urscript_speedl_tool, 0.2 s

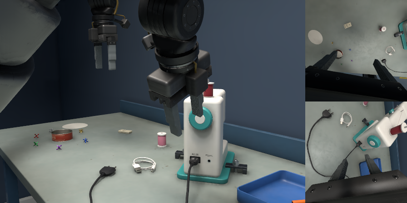R 61 124 569, 16 87 47, 69 -43 58, 53. L -150 39 996, 0 100 0, 48 0 -88, 110. Base. Camera 288, 0 16 99, 100 2 0

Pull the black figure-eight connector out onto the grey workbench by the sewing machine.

speedl(in_tool([-0.009, -0.026, 0.100, -0.35, 0.25, 1.24]), a=5) # right
rq_move(151) # right
speedl(in_tool([0.000, 0.000, 0.000, 0.00, 0.00, 0.00]), a=5) # left
rq_move(0) # left
set_base([0.000, 0.000, 0.00])
